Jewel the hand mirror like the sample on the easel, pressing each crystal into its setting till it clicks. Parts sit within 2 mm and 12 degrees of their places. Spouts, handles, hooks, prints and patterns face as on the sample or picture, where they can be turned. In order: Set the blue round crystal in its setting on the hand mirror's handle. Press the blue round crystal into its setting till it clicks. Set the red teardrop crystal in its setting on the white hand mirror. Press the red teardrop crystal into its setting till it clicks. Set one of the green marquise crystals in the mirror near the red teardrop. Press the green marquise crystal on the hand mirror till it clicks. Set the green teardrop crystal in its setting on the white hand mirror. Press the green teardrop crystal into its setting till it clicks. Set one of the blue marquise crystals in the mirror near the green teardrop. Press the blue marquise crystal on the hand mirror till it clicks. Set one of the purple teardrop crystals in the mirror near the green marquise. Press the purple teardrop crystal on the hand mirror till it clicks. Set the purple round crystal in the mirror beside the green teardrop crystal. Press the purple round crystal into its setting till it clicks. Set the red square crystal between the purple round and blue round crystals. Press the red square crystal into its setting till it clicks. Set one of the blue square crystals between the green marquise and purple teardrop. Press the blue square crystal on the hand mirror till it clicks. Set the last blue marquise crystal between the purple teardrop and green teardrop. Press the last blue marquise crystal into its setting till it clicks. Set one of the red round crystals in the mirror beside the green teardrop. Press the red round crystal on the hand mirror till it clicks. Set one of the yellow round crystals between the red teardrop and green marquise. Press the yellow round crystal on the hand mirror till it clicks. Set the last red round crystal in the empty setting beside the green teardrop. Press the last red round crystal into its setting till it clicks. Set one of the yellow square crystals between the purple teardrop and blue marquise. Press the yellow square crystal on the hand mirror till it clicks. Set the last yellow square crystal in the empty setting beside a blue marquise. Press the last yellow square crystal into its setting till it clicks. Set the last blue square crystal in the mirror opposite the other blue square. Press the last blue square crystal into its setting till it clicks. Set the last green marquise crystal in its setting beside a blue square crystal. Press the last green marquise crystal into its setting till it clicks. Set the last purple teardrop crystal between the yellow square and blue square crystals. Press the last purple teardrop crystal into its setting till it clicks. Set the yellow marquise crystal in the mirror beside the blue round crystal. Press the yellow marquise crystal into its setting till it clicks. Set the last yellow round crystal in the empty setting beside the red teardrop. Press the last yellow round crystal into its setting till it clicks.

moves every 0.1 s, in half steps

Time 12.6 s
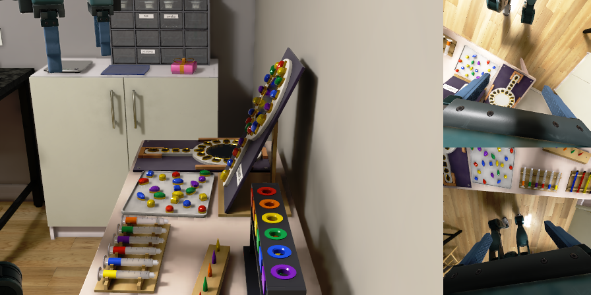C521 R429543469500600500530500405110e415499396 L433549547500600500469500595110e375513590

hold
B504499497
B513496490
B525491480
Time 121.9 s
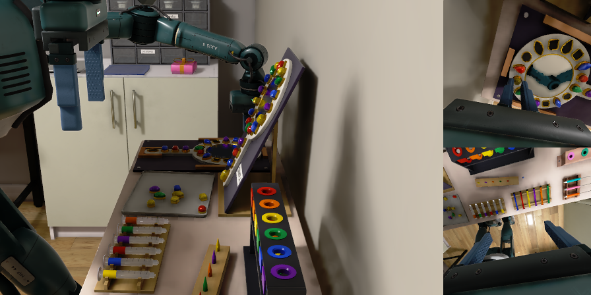C521 R459543398500600500500500400110e417515342 L521611567500600500401500486011e451540584

hold
hold
hold
L498510500
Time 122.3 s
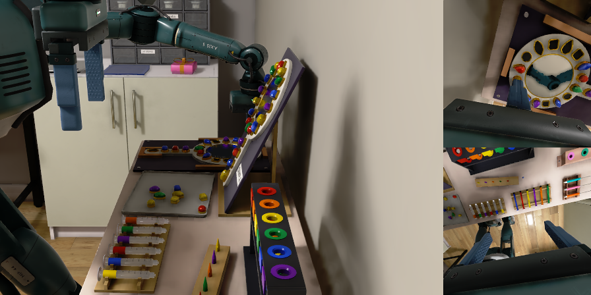C521 R459543398500600500500500400110e417515342 L521612567500600500401500486000e451540584

L496520501
L495524503
L493530505
L493536505
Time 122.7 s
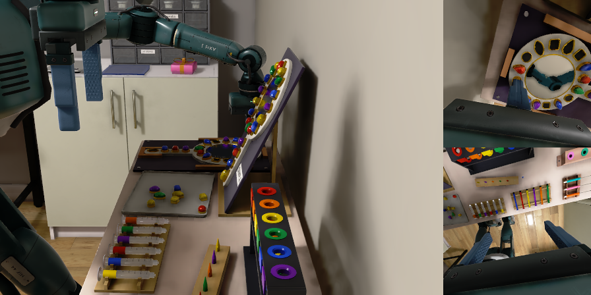C521 R458543398500600500500500400110e417515342 L521612567502600500401501486000e450540585

L491540506
L491542506
hold
hold
L495528503
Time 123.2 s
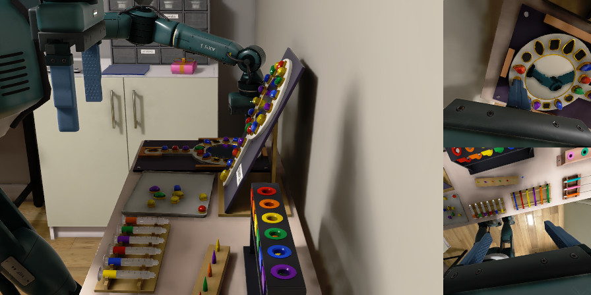C521 R458543398500600500500500400110e417515342 L521612567502600500401502486000e450540585

L498516502
L500510502
L500502500
L502492500
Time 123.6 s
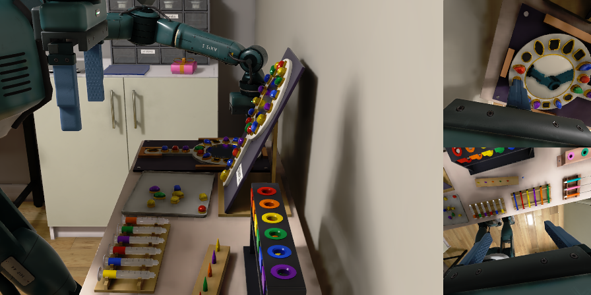C521 R459543398500600500500500400110e417515342 L521612567500600500401500486000e451540584

L498480500500500500522
L483476492500502500500e489480512
L465482483500504500500
L446490465500506500500
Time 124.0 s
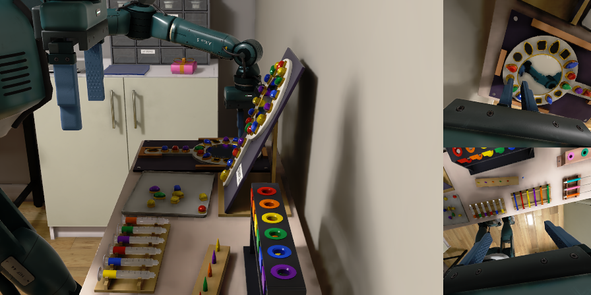C521 R459543398500600500500500400110e417515342 L516608564500600500401500488021e448537587

L432496445500508500500
L430500422500510500500
L436500403500510502500
L446500393500510502500
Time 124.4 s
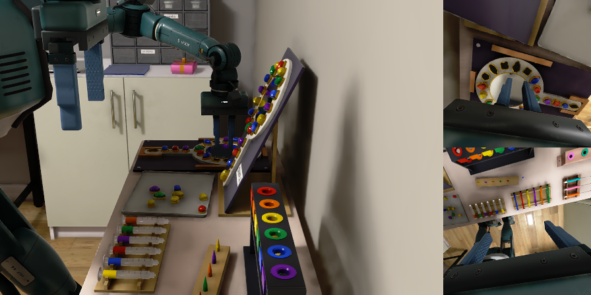C521 R459543399500600500500500400110e417515342 L502608545500600500400500496022e444536591

L456502387500510500500
L465502383500508500500e547496459
L473500382500508502500
L480500380500510502500
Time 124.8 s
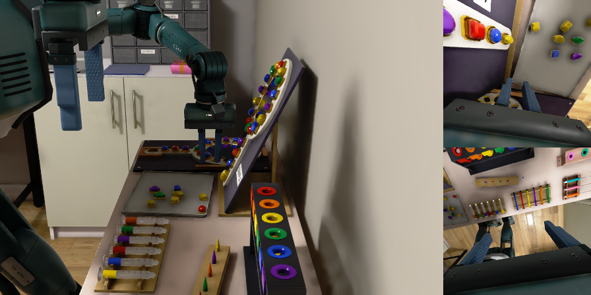C521 R459543398500600500500500400110e417515342 L495608519500600501400500503022e453536582

L484500380498510500500
L488500379498508500500
L489502382500508500500
L493512394500508500500
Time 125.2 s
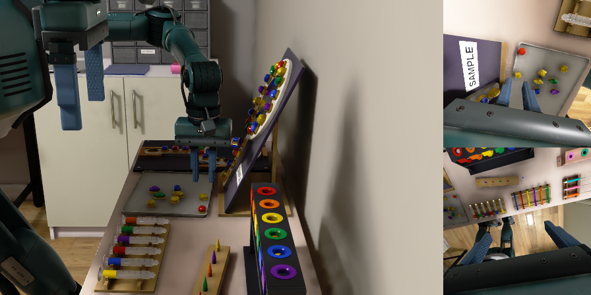C521 R459543398500600500500500400110e417515342 L492608493500600501400500510022e466538564

L497520414498508500500
L498522438498506500500e519510445
L499518463
L500510482
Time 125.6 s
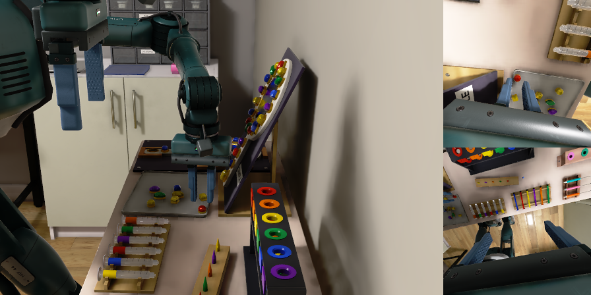C521 R459543398500600500500500400110e417515342 L492613481500600501401500513022e471541551

hold
hold
hold
L500510500500502500500
L500520500
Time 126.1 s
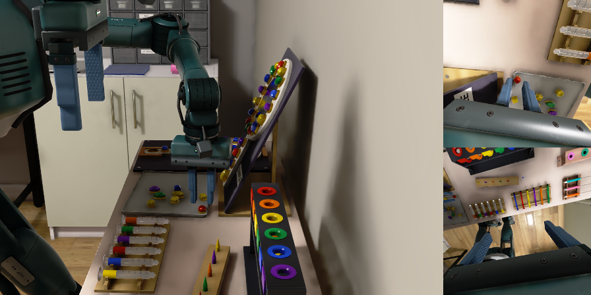C521 R459543398500600500500500400110e417515342 L492613481500600500401500513022e471541550

L500518500500502500500
L500512500
L500508500
L500506500
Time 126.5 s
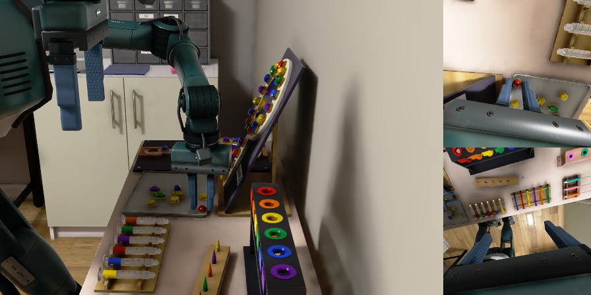C521 R459543398500600500500500400110e417515342 L492616481500600500401500514022e471543550

hold
hold
L500500500500500500478
hold
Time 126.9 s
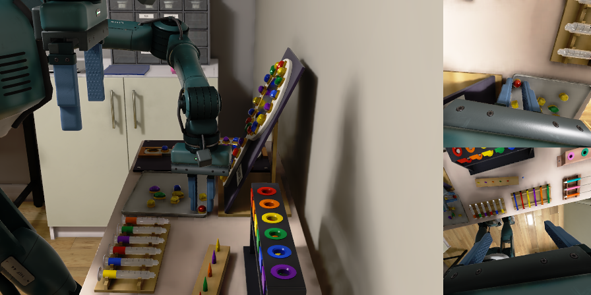C521 R459543398500600500500500400110e417515342 L492617481500600500401500514017e471543550

hold
hold
L500498500
L500488502
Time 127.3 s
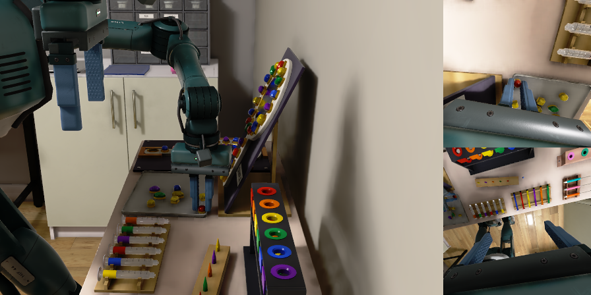C521 R459543398500600500500500400110e417515342 L492616481500600500401500514015e471543550

L499476504
L501468516
L499468535
L498472559
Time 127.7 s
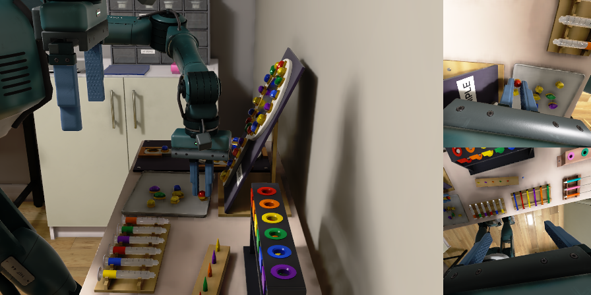C521 R459543398500600500500500400110e417515342 L492610486500600500401500514015e470540554

L498482579
L497490595
L497498606500498500500
L496500609
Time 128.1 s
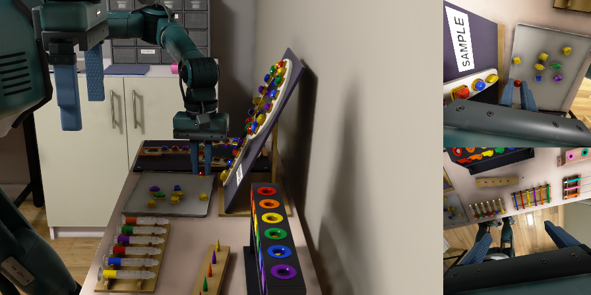C521 R459543399500600500500500400110e417515342 L491608508501600500401501513015e461538572

L496502609
L498502610e439488569
L498500608502498500500
L496498609
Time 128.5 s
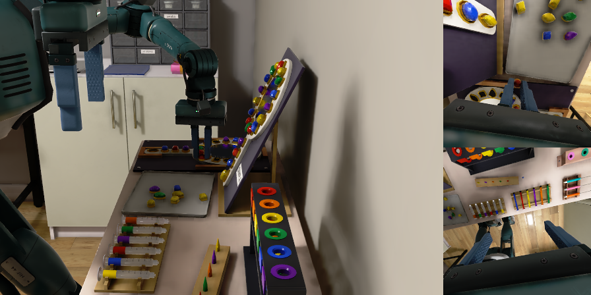C521 R459543398500600500500500400110e417516342 L490608532500600500401500513015e447536588

L496500609
L498502610
L497504606
L497506593
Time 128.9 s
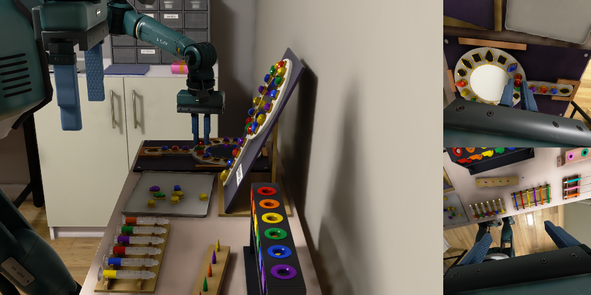C521 R459543399500600500500500400110e417515342 L489608556500600500401500512015e432536598

L498508579500498502500
L499510555
L500508533
L499504516
